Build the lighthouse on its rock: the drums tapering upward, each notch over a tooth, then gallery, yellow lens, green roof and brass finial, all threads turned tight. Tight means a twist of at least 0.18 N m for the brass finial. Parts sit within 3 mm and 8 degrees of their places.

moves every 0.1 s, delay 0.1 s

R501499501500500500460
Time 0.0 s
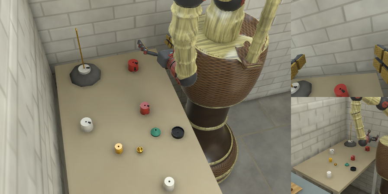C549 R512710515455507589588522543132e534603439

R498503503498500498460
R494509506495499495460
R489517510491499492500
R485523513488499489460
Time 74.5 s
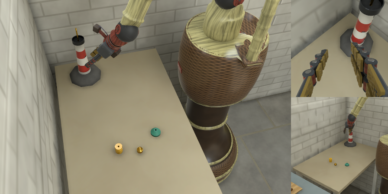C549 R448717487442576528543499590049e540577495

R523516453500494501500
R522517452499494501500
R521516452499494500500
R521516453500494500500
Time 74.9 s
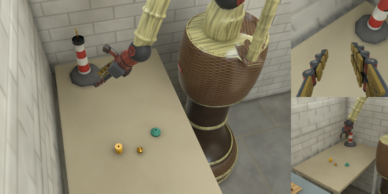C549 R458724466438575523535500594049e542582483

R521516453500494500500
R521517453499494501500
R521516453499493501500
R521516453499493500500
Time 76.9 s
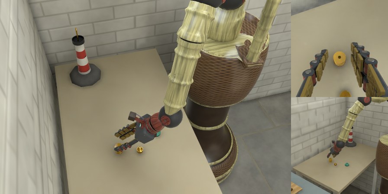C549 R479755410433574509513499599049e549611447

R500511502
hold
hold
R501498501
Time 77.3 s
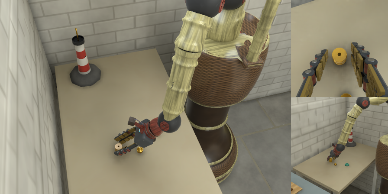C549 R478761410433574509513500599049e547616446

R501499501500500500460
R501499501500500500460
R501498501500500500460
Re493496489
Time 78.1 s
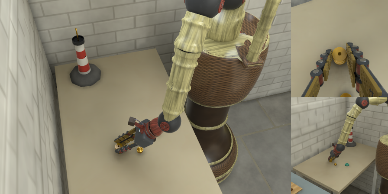C549 R478761410433574509513499599029e547616444

hold
hold
hold
hold
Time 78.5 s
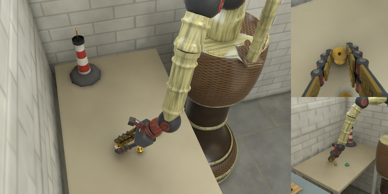C549 R478761410433574509513500599028e546615443

R500485503
R498472505
R495460511499501500500
R493456519500503500500
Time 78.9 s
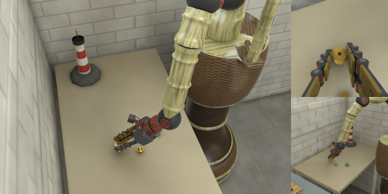C549 R478756411433574509513500599028e547610446

R488457529500504500500
R484463537500504500500
R481469542501505500500
R481472544501506500500
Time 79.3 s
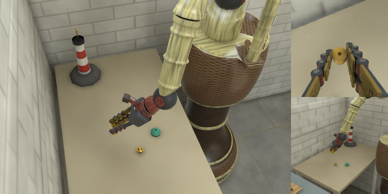C549 R473739422434574511517501599028e547595457

R481473544501506500500
R481472544500505501500
R481472544500505501500
R482472545501506501500
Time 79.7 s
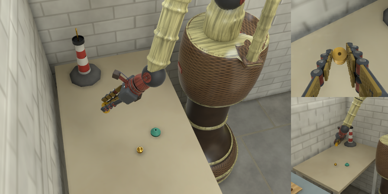C549 R465727441435574516524501597028e544585470

R481472544501506500500
R481472543501505500500
R481472544501505500500
R481472544500506501500
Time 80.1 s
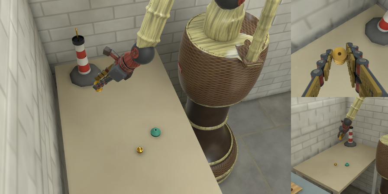C549 R457716460436574521531500595028e544576482

R481473544500506501500
R481474544501506500500
R481474545501506500500
R481474545500506501500
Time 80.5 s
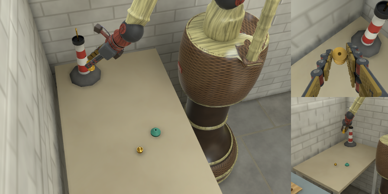C549 R448705479438574526539500592028e544569493

R481473545500506501500
R481473544501506500500
R481473544501506500500
R481475544501505501500
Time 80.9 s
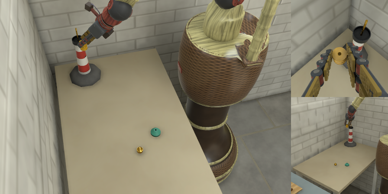C549 R440694498440574531546500589028e545564502

R482478541500505501500
R485481537500505501500
R488487529500504500500
R492493520501503500500
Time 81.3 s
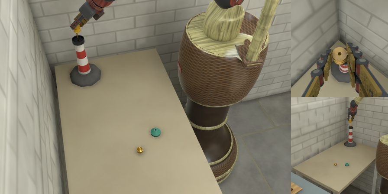C549 R432685516443574535553501585028e544561509

R496496510
R500498504
R502498501
hold
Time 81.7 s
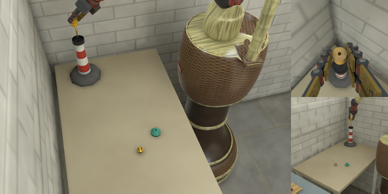C549 R429684521444574537555500584028e543561511

hold
hold
R500501501
R501502501
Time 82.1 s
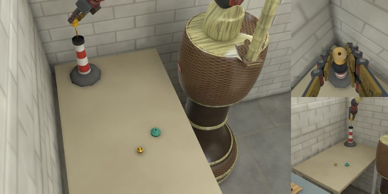C549 R430684521444574537555500584028e543561511

R501504501
R501504501
R501504501
R501504501
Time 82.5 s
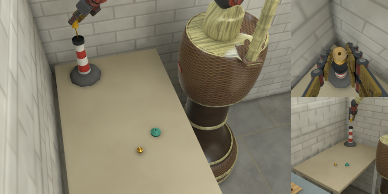C549 R430686521444574537555500584028e542562510

R501504501
R501504501
R501505501
R502506502
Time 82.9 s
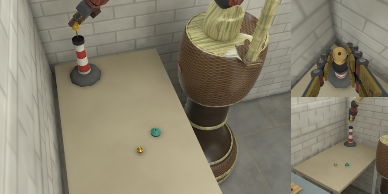C549 R429688521444574537555500584028e541563510

hold
R501499501
hold
hold
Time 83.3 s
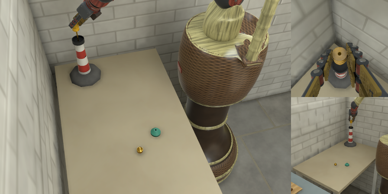C549 R430690521444574537555500584028e540564510

R501508501
R501517501
R501523501
R501523501
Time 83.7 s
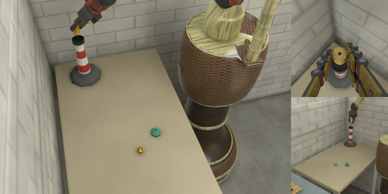C549 R429695521444574537555500583028e538566509

R502521502
R502516502
R502511501
R501507501
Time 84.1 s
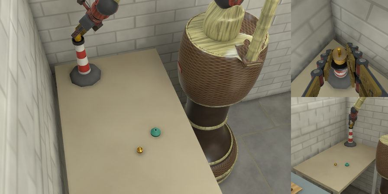C549 R430704521444574537555500584028e534571509

R501503501
hold
hold
R501501501499500499514
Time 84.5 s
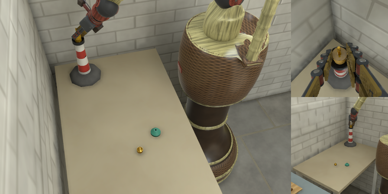C549 R430705521443573537555500584028e533573508

hold
hold
R501501501500500500500
R501498501
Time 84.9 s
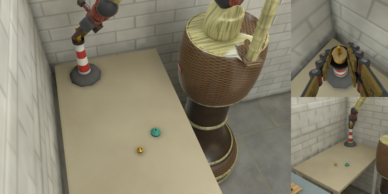C549 R430706521444574537555500584036e532573508

hold
hold
hold
hold
R511496493499500499500
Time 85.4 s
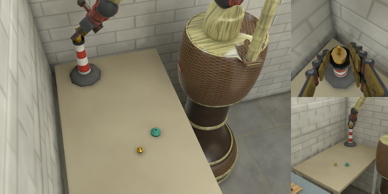C549 R430706521444574537555500584042e532573508

R522496484498500498520
R531501474497500496500
R537510467496500494500
R538517463495500492500
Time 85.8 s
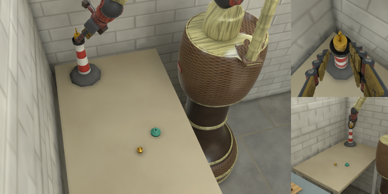C549 R437706514446576535555500584042e536570506

R538521462495500491500
R537522462494500491500
R538522462494500491500
R539521463494500491500
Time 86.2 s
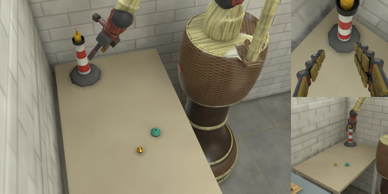C549 R453714498455584530555500583062e538569499

R539520463494500491500
R539521463494500491500
R539521462494499492500
R539521462494499492500
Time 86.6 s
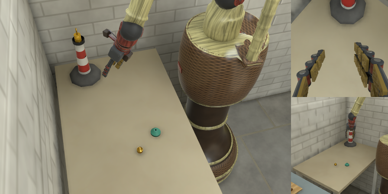C549 R469723481466591523556499583062e538569491

R538521462493500491500
R538522463494500491500
R538522463494500491500
R538521462494500491500
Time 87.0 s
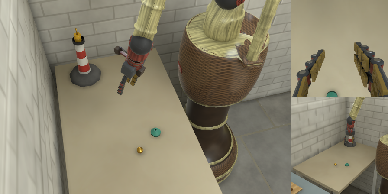C549 R485733464477596516555500583062e537572481

R538520463493500491500
R539521463493500491500
R538522464494500492500
R534522466494500493500
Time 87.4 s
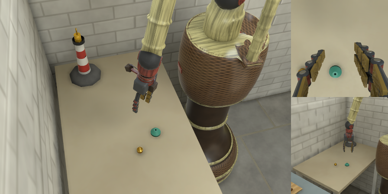C549 R501742448489599508555500583062e537577470

R530521471495500493500
R522517479496500494500
R515513486497499496500
R508506493
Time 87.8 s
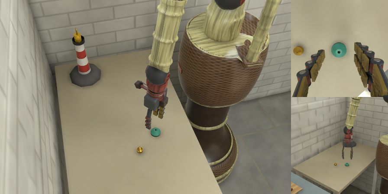C549 R514751435498600502556499583062e536583459

hold
hold
R501499501499501500500
hold
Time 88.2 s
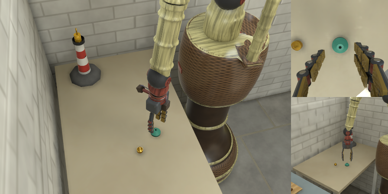C549 R515753433500600501555499584062e536584457

hold
R501509502
R501519503
R501524503
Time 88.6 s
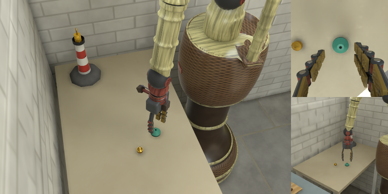C549 R516755433500600500556500583062e535586456

R500523501
R501517502
R501510502
R501504501
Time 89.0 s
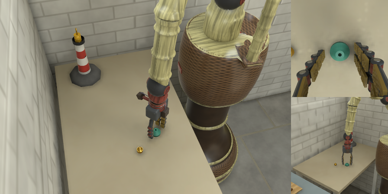C549 R516765433500600501556499583062e531594452

R501500501
hold
R500498501500500500460
R500498501500500500460
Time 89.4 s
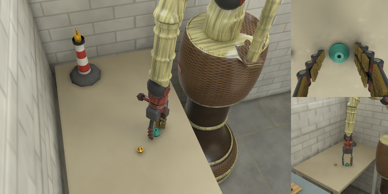C549 R516767433500600500556500583062e531596451

R501498501500500500460
R501498501
R501498501500500500460
R500498501499500500460
